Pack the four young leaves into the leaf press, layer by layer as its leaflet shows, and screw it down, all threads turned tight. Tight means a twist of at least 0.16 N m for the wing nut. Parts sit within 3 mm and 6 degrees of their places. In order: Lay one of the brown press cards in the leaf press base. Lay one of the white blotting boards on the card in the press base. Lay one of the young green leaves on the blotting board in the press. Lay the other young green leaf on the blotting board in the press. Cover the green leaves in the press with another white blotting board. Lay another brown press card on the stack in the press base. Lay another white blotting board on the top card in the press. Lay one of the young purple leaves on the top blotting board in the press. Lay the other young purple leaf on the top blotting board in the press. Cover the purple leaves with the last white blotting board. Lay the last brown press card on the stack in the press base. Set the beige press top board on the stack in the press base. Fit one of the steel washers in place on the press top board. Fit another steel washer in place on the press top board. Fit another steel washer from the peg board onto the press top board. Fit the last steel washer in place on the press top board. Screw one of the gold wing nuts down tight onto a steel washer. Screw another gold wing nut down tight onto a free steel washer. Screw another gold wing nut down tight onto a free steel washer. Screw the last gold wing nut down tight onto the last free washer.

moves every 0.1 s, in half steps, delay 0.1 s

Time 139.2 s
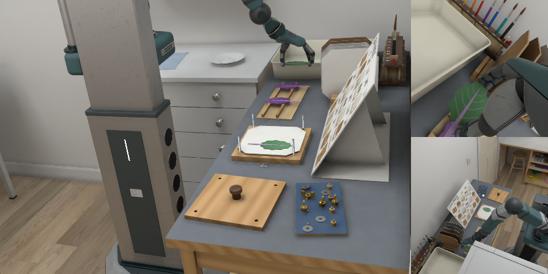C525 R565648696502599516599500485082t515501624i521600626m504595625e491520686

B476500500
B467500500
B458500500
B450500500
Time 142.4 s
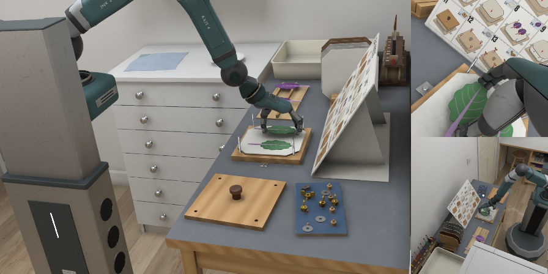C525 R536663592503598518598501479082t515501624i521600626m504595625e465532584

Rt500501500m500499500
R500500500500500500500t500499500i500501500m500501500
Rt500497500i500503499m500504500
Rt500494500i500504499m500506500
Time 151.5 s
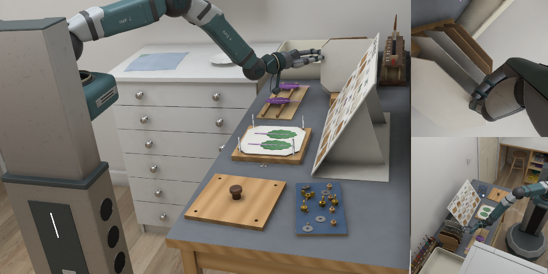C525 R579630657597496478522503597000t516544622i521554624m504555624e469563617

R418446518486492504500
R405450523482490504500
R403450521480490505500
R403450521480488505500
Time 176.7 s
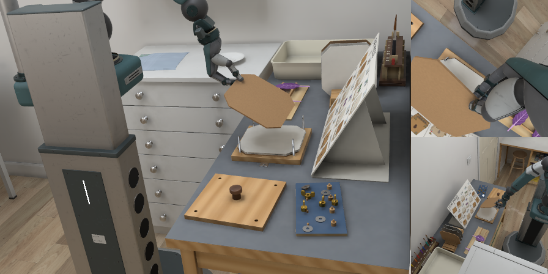C525 R508621595577555469453583531000t515542622i520555624m502554624e432496615

hold
hold
R500500496
R502500496
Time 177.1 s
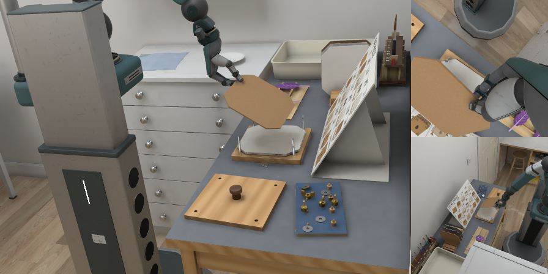C525 R508621594577555469453583531000t515542622i520555624m502554624e432496615

hold
hold
Rt502530483i500477488m503488493
hold
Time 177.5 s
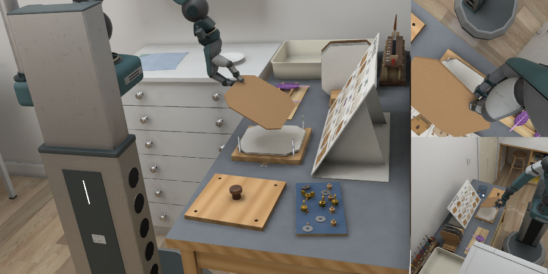C525 R509621594577555468453583531000t515542622i520555624m502554624e433496615

R502520506498498494500
R507558520495492482500m499489494
R511584528493488476500
R513588528493488476500
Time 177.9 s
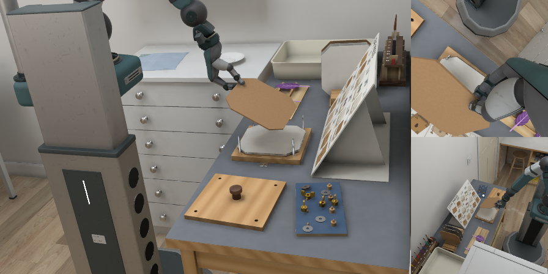C525 R509626595581551469457586529000t515542622i520555624m507555624e438498615

R511574520495492482500
R506554512498496490500
R508540504
R508536500
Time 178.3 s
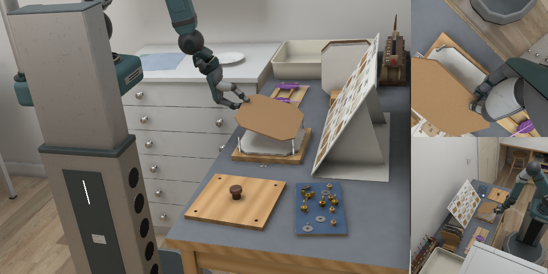C525 R512641599588539473467591523000t515542622i520555624m506555624e455508613

R508536500500500496500
R502534500498500490500
R494532502498500484500
R490532502497502480500
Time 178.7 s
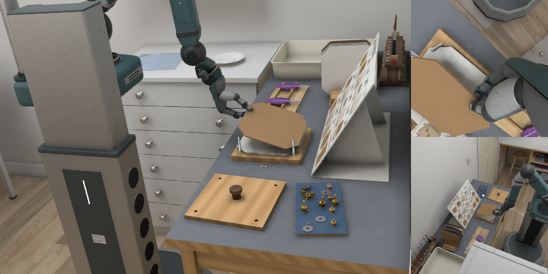C525 R514648599589536473470593523000t515542622i520555624m506555624e464515612

R492524502499502482500t501516493i500488495m499494497
R496512502t501500500i500499500m500499500
Rt500498500i500502500m500502500
Rt500497500i500503500m501503500
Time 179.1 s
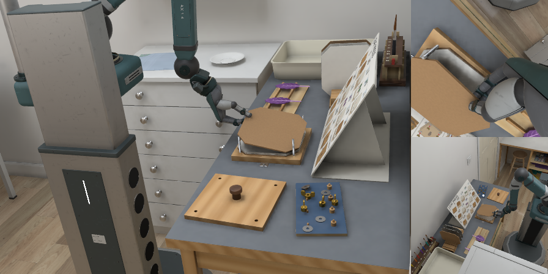C525 R512652599592526472480595522000t515541623i520555625m505555624e471522611

hold
hold
Ri500499500m500501500
hold
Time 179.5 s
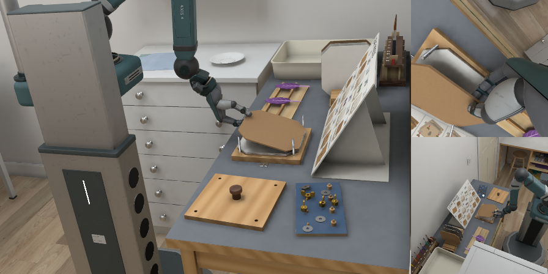C525 R512652599592526472480595522005t515538623i520558625m506558624e471522611

hold
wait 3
R498500502
hold
hold
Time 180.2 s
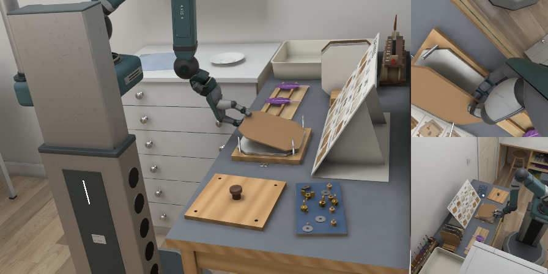C525 R512652599593526472480595522005t515538623i520557625m506559625e471522611

hold
R500508500500500502500
R498518502500500506500
R498522502500500508500
R498520500500500508500
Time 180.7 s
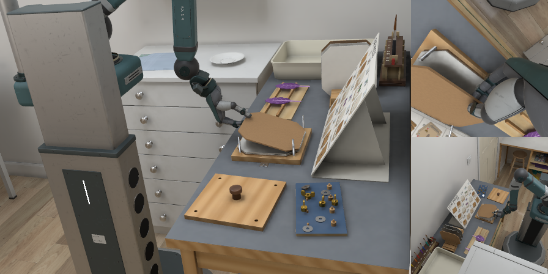C525 R512654600592527472479595523005t515538623i520557625m506559625e472523611

R498520500500500508500
R496520502500500508500
R490514504500500508500
R484504506500500506500
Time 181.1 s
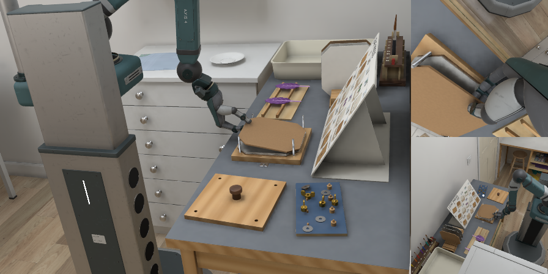C525 R511659600590533473473594523005t515538623i520557625m506559625e474526611

R478498509500498506500
R476496509502498510500m500499500
R478490509502498516500
R480478509503498522500t500498500i500501500
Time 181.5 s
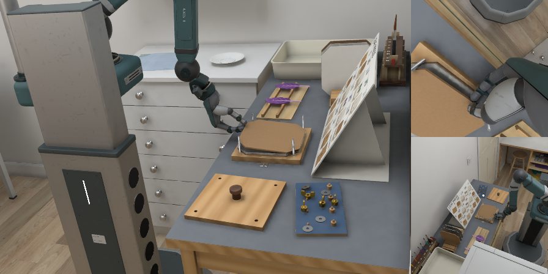C525 R507659601589538474468592523005t515538623i520557625m506559624e472524612

R484460506503500526500t500497501i501502500m499501500
R490444504503500528500t500497501
R494436504503500528500t500497501i501502501m499502501
R496438502503500528500
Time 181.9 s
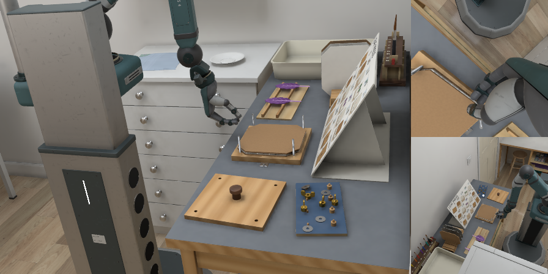C525 R503652603581553475453584525008t515536623i520558625m505559625e462513614

R498458502503500518500
Ri500501500
hold
hold
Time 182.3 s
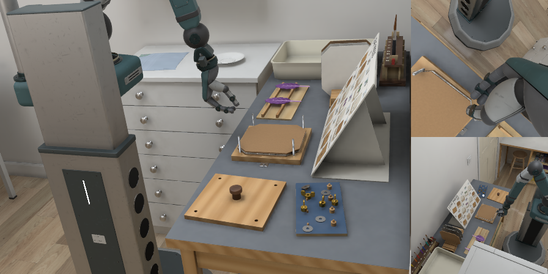C525 R502644603574563477442577526011t515534624i521560625m505560625e452505615

R513496518502506486500t500499501m499501500
R527492535505512474500
R535490547509514468500t500499500m500501500
R535490547511514466500
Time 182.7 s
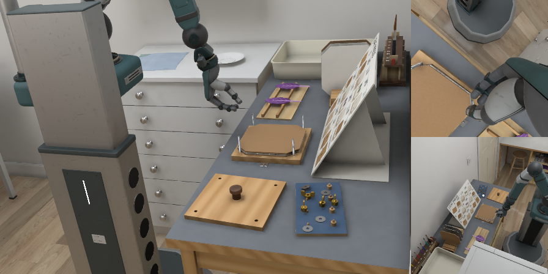C525 R505643606578557474451582530013t515533625i521560625m504561625e453506617

R535490547513514466500
R533490547515512468500
R533490549517512468500
R533490547519512469500
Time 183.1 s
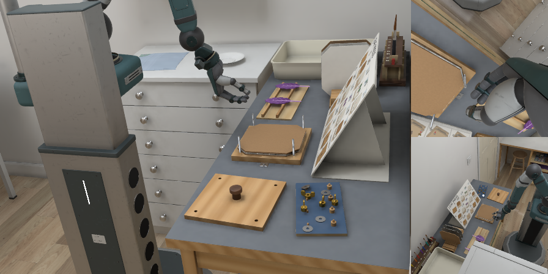C525 R513641615587540470474587541013t515533624i521561625m504561625e456508622

R533490547521510469500
R533490547523510471500
R533490545525510471500
R533490543525508473500
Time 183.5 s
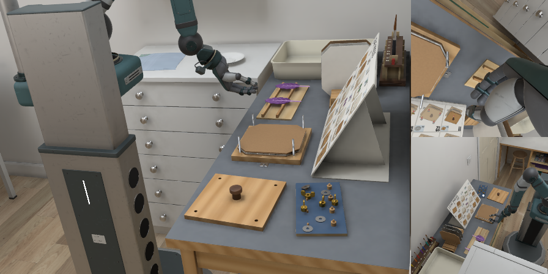C525 R521638624591525468497583556013t515533624i521560625m504561625e460512626

R533490543525506473500
R531490543527506473500
R531490543529506475500
R531490541529504475500
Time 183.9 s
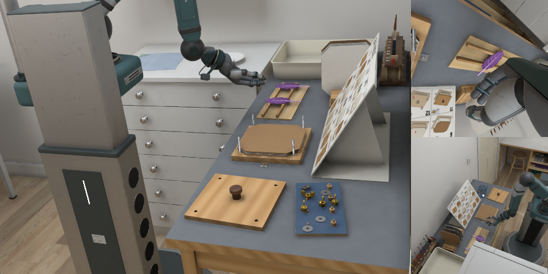C525 R528635632593514466515570570013t515533624i521561625m504561625e466517631

R531490541529504477500
R531490541529502477500
R531490541529502477500
R531490541531500477500
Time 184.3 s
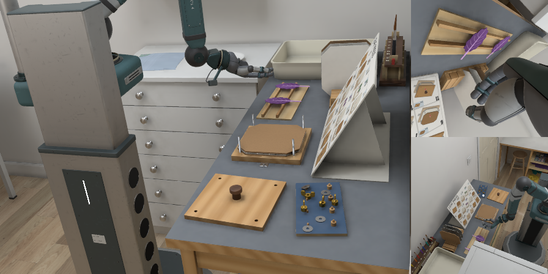C525 R534633640593506464528550582013t515533624i521561625m504561625e471523635

R531490539531500479500
R529490541531498479500
R531492543531498479500
R537496547531496481500
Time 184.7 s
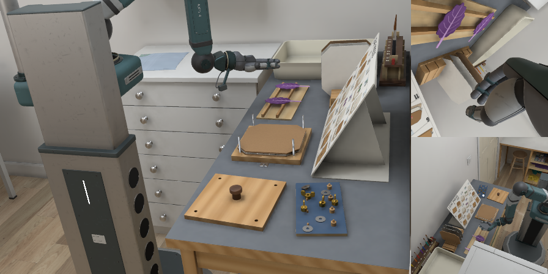C525 R541630648594500465534526590013t515533624i521561625m504561625e475531640

R550504559530492483500
R560514570524490487500
R568526570514492492500
R574538560504494498500
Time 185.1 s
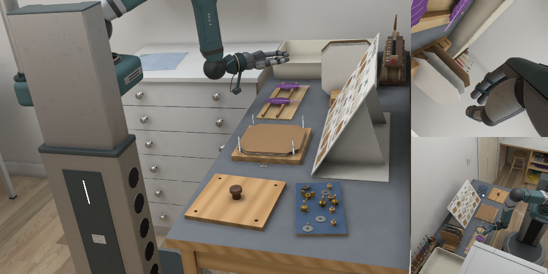C525 R550630657594496467533504594013t515533624i521560625m504561625e479541645

R577546532500498500500
R572544508500502500500
R544528499
R516510500498500502500
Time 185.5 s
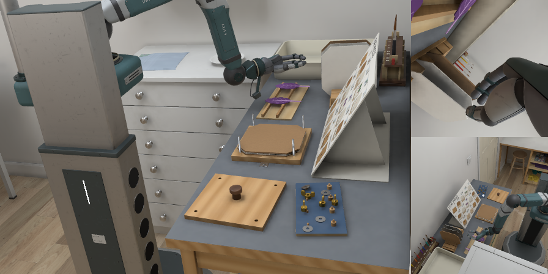C525 R567639666595494469531499595013t515533624i521561625m504561625e484554647

R500500502498500502500
hold
R506500500
R532498499498502502500
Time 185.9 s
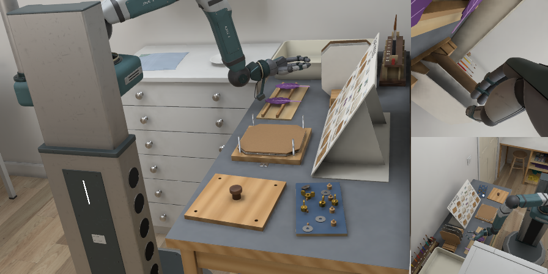C525 R569641666595495469532500595013t515533624i521561625m504561625e484555647

R558498496496504504500
R564498492496504502500
R552500491498504502500
R530498495
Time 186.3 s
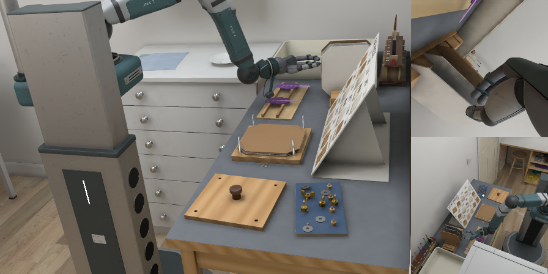C525 R579640665594495466534502594013t515533624i521561625m504561625e485557645

hold
R500500500
Rt500504500i500496500m500496500
Rt501508498i500495498m500497499
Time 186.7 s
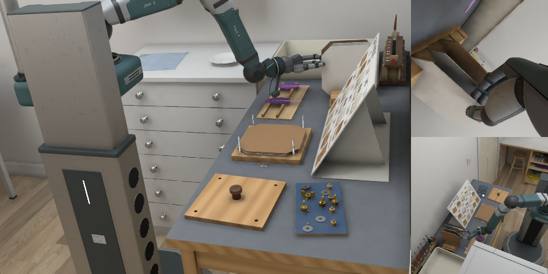C525 R582640665594496466535502594013t515533624i521560625m504561625e486558645

Rt502519493i499487495m500493497
Rt504528487i499482492m500491495
Rt502518492i499488495m500494497
Rt502517493
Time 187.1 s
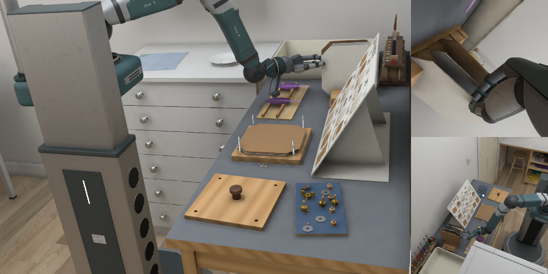C525 R583640665594496465535502594000t516542622i520554623m504554623e486558645

Rt503521490i499486494m500495498
R500500502t504528485i500481491m501492497
Rt504529484i500480490m501492496
R502500502t505530484i500479490m501491496
Rt505531483m500491496
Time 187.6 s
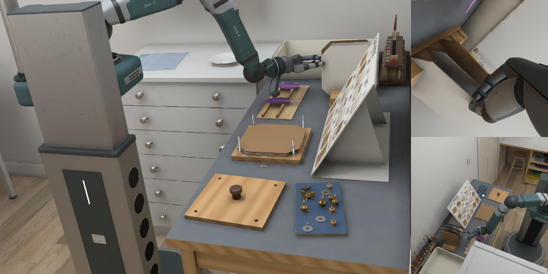C525 R582640665594496466534502594000t515542622i520553623m505554623e486558645

hold
Ri498480489
R502496500
R502474500
R498448500
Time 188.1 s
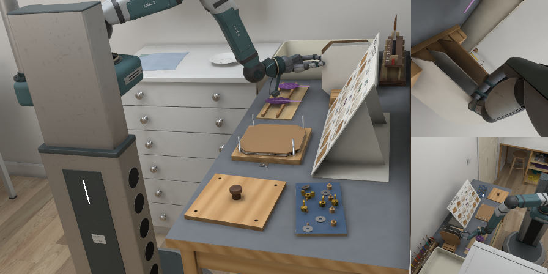C525 R583640665594496466534503594000t516542622i521552624m505553624e486558645

R484432502498500500500
R468432505494498502500
R442440514490494504500
R417446520486492506500
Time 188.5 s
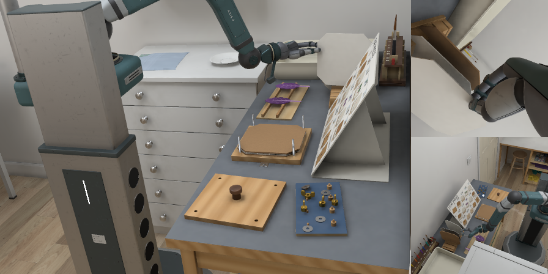C525 R578626666594496467533505594000t516543622i520553624m505554624e482546645

R403448523484490506500
R401448523482490507500
R401450523480488507500
R402452519480488507500
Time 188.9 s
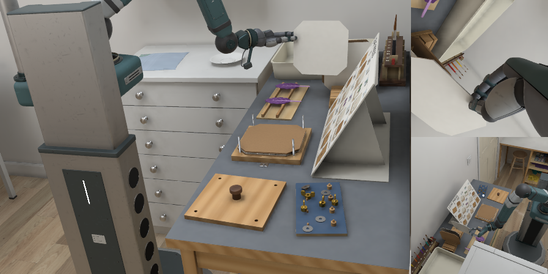C525 R558616672597498475525518595000t516543622i520553624m505554624e471528646

R404456505476488507500
R410466487470490509500
R427480462466494513500
R446494443464500515500
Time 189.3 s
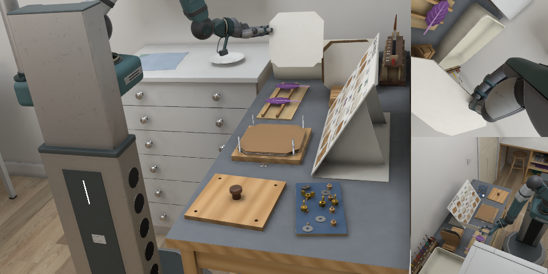C525 R539608672598500483516537592000t516543622i520553624m505554624e456512644

R464506429464502515500t503529483i499479488m500490494
R472512421464504515500
R474514419464504517500
R474514419467504519500
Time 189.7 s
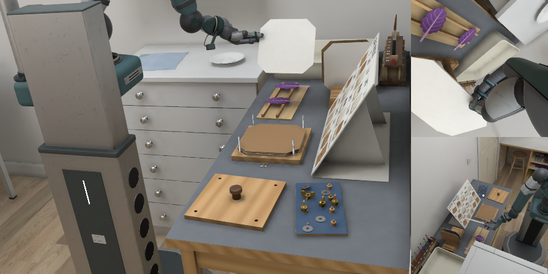C525 R531609658598506481512560579000t516543622i520553624m504554624e447504637

R474512417467502521500
R476512415467502521500
R474512413469502523500
R473514411471502525500
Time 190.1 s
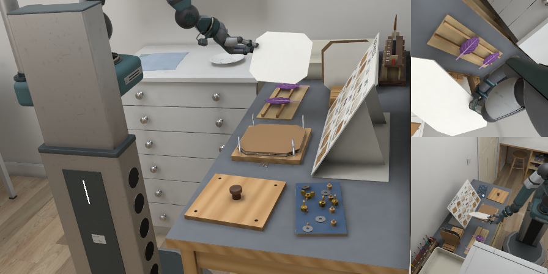C525 R525612642596515478502578563000t516543622i520553624m504554624e440499630

R473514409471502527500
R473514407473502529500
R473512405475500531500
R471512403477500533500
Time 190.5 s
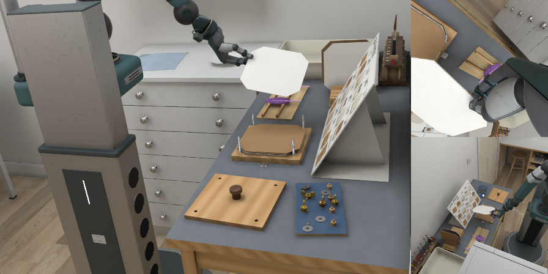C525 R518616624592528474486588546000t516543622i520553624m504554624e434497624

R471512401479500533500
R469514399483500534500
R471514395485500536500
R471512399489500534500
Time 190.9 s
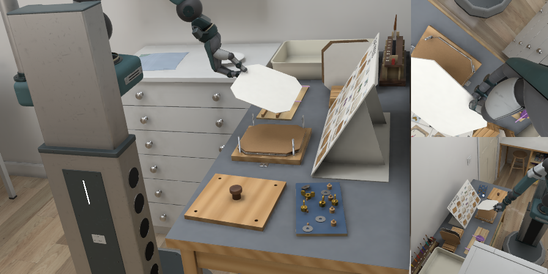C525 R512619605584545470465587534000t516543622i520553624m504554624e431496619

R482508430495500522500
hold
R498502488t503528485i499478488
hold
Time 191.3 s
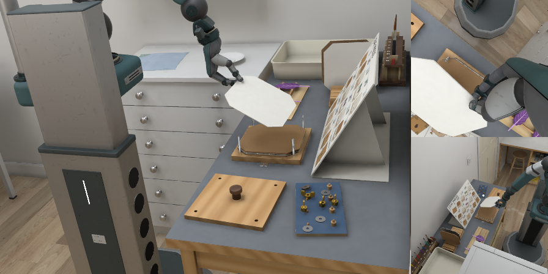C525 R508621595578555469454583531000t516543622i520553624m504554624e432496615

hold
hold
R500500498
R502500496
hold
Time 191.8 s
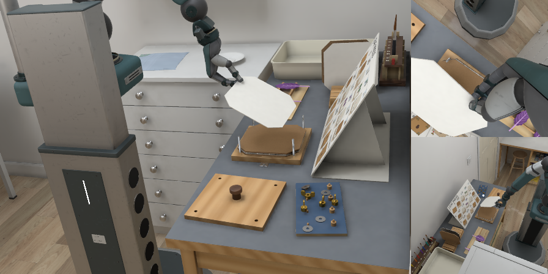C525 R508621594577555468454583531000t515543622i520553624m504554624e432496615

R500500498
R500500500500500500500
hold
R502520508498496496500
R507556522496490488500
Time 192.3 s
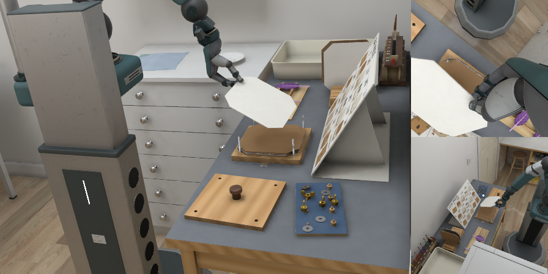C525 R509621594578555468454583530000t515543622i520553624m504554624e433496615

R511582532493486482500
R513588532495486482500
R509576524496490486500
R508556514498494490500
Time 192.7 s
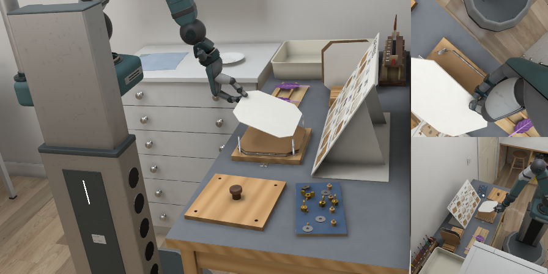C525 R511637599585545474461589524000t515543622i520553624m504554624e447503614

R508540504
R510536500
R506536500500500496500
R500534500500500490500
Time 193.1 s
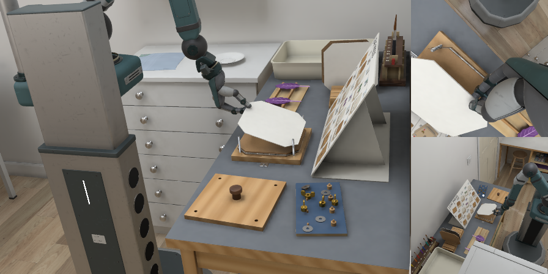C525 R513646600587542475463590522000t515543622i520553624m504554624e459510613

R494532502498502484500
R492532502497502480500
R492524502499500482500t501515494i500488495m500495498
R496512502t501500500i500499500m500499500
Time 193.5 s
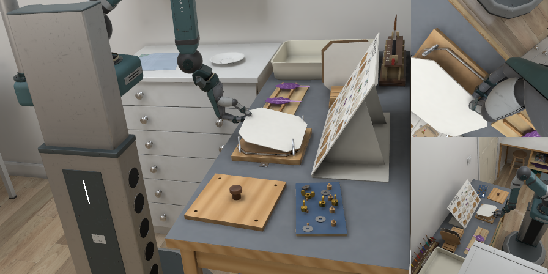C525 R512652600591531474474594522000t515543622i520553624m504554624e468519612

R498502502500500498500t500498500i500502500m500502500
Rt500497500i499503500m500503500
hold
hold
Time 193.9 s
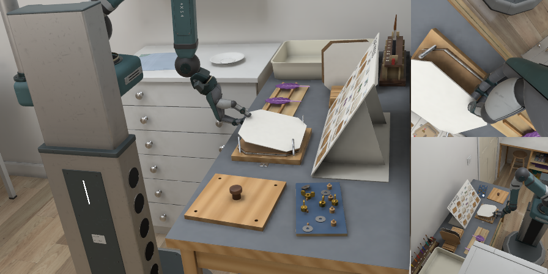C525 R512653600592529474476595522002t516539623i521556624m504556624e470521612

Ri500499500
Ri500499500
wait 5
R500500502
hold
hold
hold
R498510500500500504500
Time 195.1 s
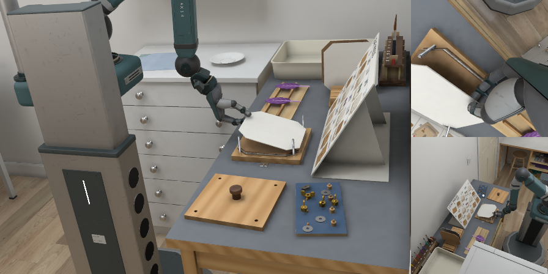C525 R512653601592529474476595522003t516539623i520556624m504557624e470521612

R496520500500500508500
R498526502502500512500
R496526502502500512500
R488516504500500510500
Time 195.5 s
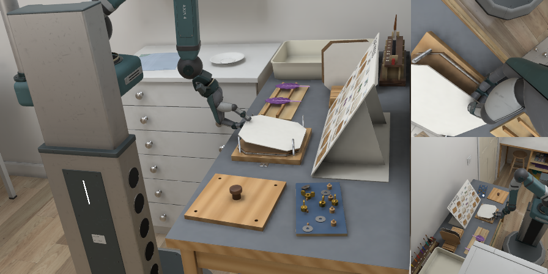C525 R511657601590535474471593523003t516539623i520556624m504557624e471523612

R482506507500498508500
R478500509500498508500
R478496509502498510500
R478488509502498516500t500498500i500501500m500501500
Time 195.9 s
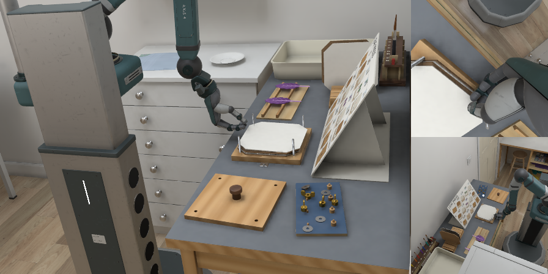C525 R508659602588540475465591523003t516539623i520556624m504557624e471523612

R478478509503498520500t500496501i500503500m500502500
R484460506503500524500i501504501m500502501
R490444504503500528500t500497501m500502501
R494436502503500530500t500498501
